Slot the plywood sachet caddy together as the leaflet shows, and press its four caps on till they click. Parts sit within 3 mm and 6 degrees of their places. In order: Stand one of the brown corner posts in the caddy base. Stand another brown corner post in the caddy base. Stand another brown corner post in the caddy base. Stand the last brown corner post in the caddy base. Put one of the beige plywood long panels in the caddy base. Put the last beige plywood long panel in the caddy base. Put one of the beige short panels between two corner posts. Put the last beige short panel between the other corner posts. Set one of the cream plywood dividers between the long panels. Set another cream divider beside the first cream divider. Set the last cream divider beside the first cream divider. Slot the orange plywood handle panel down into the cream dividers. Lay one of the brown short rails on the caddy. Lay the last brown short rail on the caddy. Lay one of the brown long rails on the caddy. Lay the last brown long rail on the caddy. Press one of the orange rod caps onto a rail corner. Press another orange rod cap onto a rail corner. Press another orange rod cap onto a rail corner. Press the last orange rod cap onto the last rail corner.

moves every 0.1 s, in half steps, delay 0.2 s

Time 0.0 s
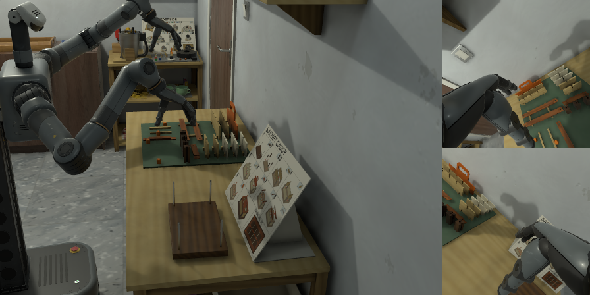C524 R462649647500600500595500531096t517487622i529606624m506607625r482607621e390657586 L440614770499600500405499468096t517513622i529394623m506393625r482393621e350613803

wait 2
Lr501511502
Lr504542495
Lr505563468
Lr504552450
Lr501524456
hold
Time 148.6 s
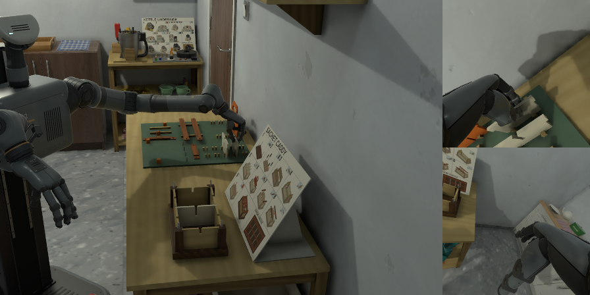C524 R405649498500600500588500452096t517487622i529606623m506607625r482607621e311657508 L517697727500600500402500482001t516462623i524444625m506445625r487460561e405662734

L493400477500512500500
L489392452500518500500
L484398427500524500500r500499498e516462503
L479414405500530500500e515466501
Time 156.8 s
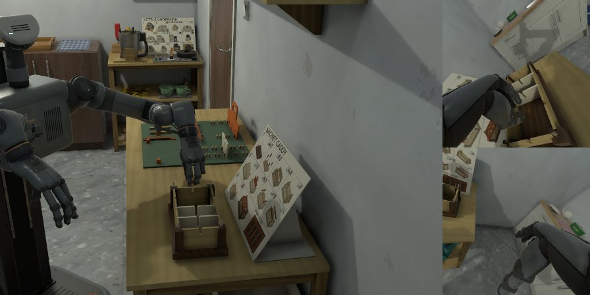C524 R405649498500600500588500452096t517487622i529606623m506607625r482607621e311657508 L478681607502600497454503589017t517470624i525437625m506437625r487460566e431661708

L510498636501454503500
L514500635501452503500
L519500635501452503500e425488566
L523500634502452501500e429502550
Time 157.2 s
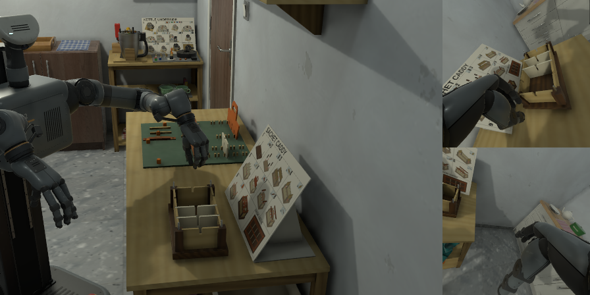C524 R405649498500600500588500452096t517487622i529606623m506607625r482607621e311657508 L480680636502600498427503568017t517470624i525437625m506437625r487460566e416655728

L525502635504450501500e434510539
L529504636503450503500
L531504635501452503500
L536506634501454503500
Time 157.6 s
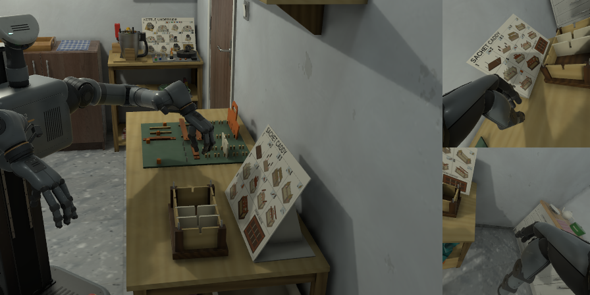C524 R405649498500600500588500452096t517487622i529606623m506607625r482607621e311657508 L485680664501600499408501538017t517470624i525437625m506437625r487460566e402657737

L538508633502454501500
L542510634502456501500
L544512633501460503500e485500506
L548514628501464503500e497494503
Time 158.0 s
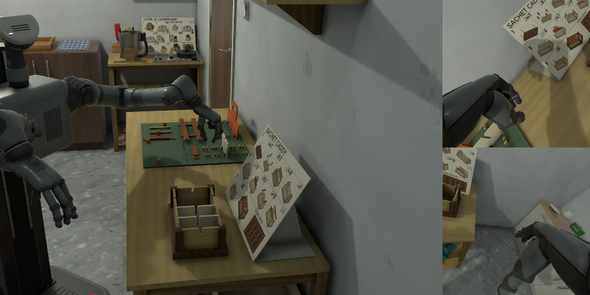C524 R405649498500600500588500452096t517487622i529606623m506607625r482607621e311657508 L493681692501600500400501506017t517470624i525437625m506437625r487460566e395660739

L551518625502468501500e504496499
L548524609500478500500e509498497
L543530588500488500500e509498497
L527534553
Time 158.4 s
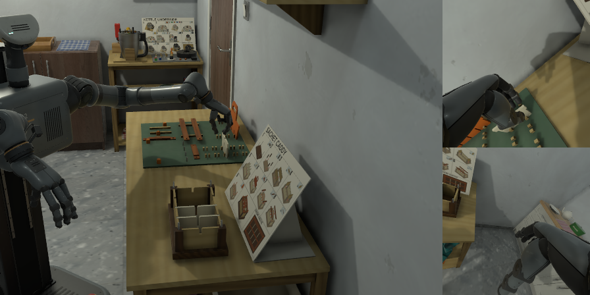C524 R405649498500600500588500452096t517487622i529606623m506607625r482607621e311657508 L504685718499600499401499485017t517470624i525437625m506437625r487460566e395659739

L511534523503498499500
L502526507
L499516502
L500508500
